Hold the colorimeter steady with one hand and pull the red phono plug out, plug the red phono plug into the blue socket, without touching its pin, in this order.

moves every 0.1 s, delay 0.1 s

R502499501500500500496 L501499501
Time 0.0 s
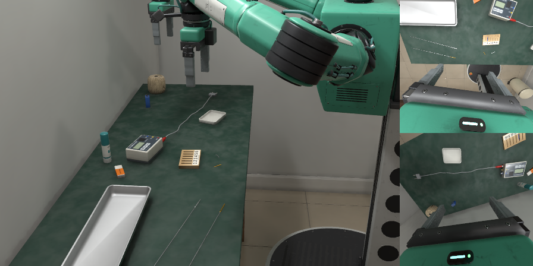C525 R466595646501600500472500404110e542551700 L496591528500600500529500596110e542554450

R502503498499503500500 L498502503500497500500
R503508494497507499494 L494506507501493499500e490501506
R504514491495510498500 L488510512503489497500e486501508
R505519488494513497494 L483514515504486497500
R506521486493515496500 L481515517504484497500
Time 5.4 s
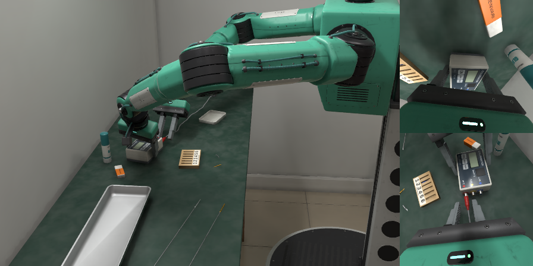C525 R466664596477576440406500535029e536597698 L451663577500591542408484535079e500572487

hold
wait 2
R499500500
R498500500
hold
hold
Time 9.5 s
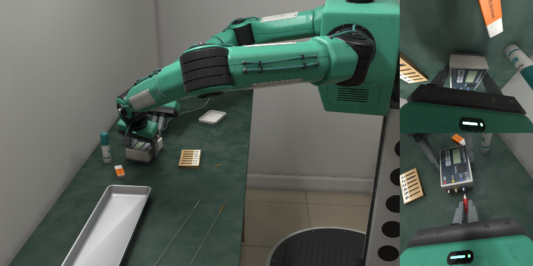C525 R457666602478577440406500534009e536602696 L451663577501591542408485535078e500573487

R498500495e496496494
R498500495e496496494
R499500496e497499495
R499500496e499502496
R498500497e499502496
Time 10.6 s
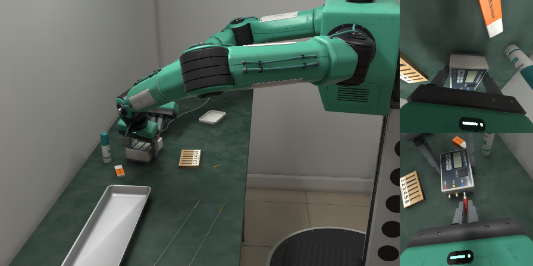C525 R456666600478577440406500534009e535601693 L451663577501591542408485535078e500573487

R496500492
R496500490 L503515504
R495500489 L504515505
R495500488499501501500
R496500489 L505514506
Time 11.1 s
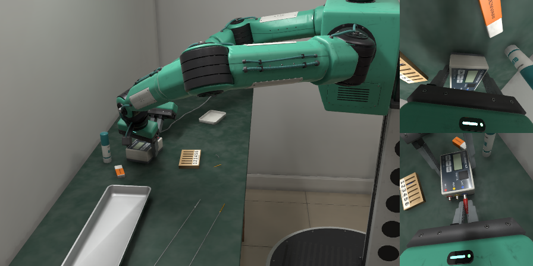C525 R455666598479577440406500534009e534601691 L451664577501591541407485535078e500573488

hold
hold
R498500494 L504514505
R499500498 L503514503
R500500501 L503514502
R501500502 L502514500
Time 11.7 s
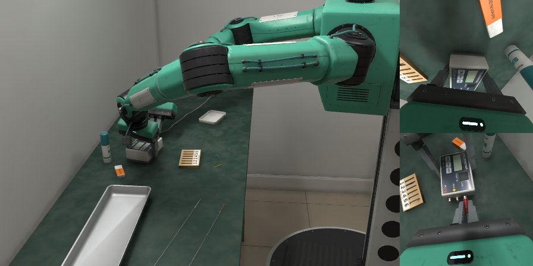C525 R455666597478577440406500534009e534600691 L451664577501591541407485535078e500572488

R501500502
hold
hold
R500500502500500500531 L502508500
R500499501 L502502500500500501532
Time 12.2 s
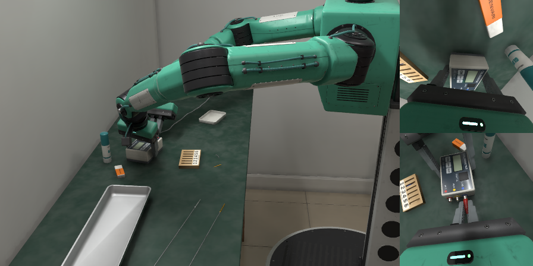C525 R455666597477577440406500535009e534601692 L451664577501591542407485535078e500573487

R501497501 L502500500
R503495502 L502496501
R505490507 L503493501
R507485511 L502492501e499495503
R509476515 L501486500
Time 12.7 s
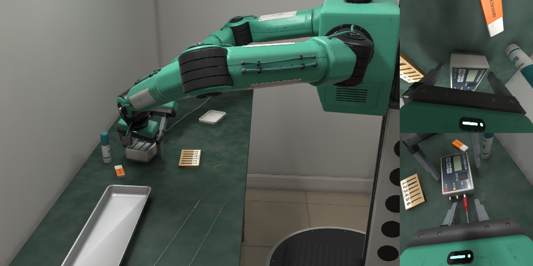C525 R456663600477577440406499535040e535599694 L451663577501591542408485535110e501572486

R512469517 L501477500
R514461517 L502464500
R517458514 L505455500e507480494
R518458509 L510454497
R518462506 L515458495
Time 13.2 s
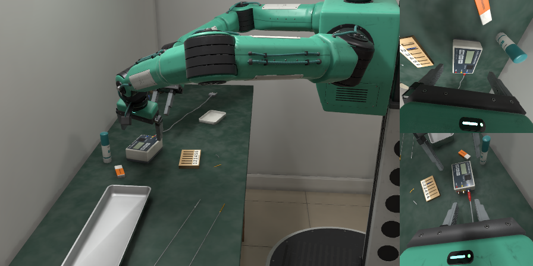C525 R462644608477577440406499535040e539588706 L452645576500591542408484535110e504564483

R515472502 L516470494
R510483500 L514481495
R505492500 L508491498
hold
L502500501
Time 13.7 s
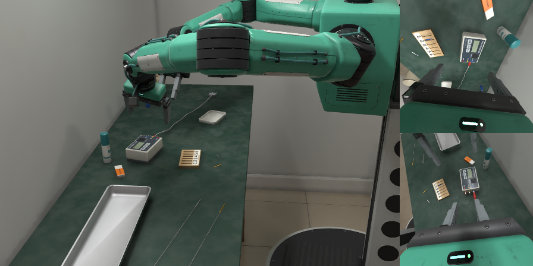C525 R468633609477577440406499535040e542580711 L458634574500591542408484535110e509559477

hold
R502499500
hold
R502499500
R503499500
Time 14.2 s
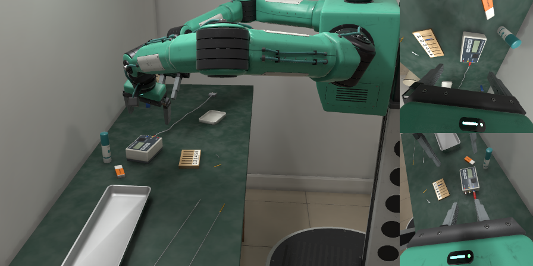C525 R468633609477577440406500535040e542580711 L458634574501591542408484535110e509559477

hold
R502499501
hold
hold
hold
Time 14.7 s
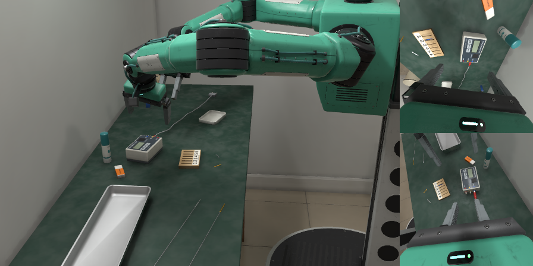C525 R468633609477577440406500535040e543580711 L458634574501591542408484535110e509559477

hold
hold
hold
hold
hold
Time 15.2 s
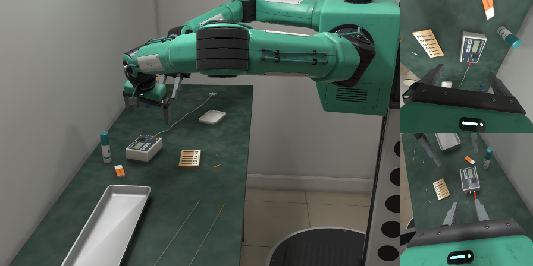C525 R468633609477577440406500535040e543580711 L458634574501591542408484535110e509559477

done
